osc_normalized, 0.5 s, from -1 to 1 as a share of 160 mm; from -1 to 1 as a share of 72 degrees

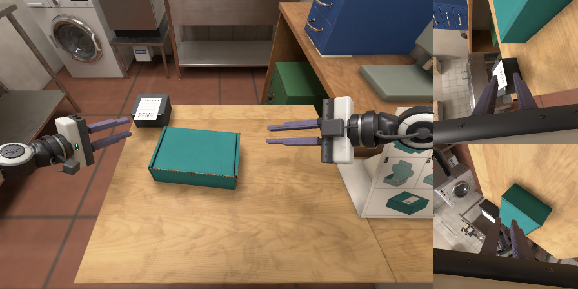R 471 -142 174, 42 72 -55, -84 8 -53, 22. L 565 284 102, 75 -53 -40, -41 10 -90, 34. Base. Head 0 52. Camera 146 0 547, 62 0 -78, 0 -100 0

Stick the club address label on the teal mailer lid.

[0.000, 0.000, 0.000, 0.000, 0.000, 0.000, 0.66, 0.115, -0.060, -0.082, -0.006, -0.199, 0.023, 0.47, 0.000, 0.000, 0.000, 0.000, 0.000]
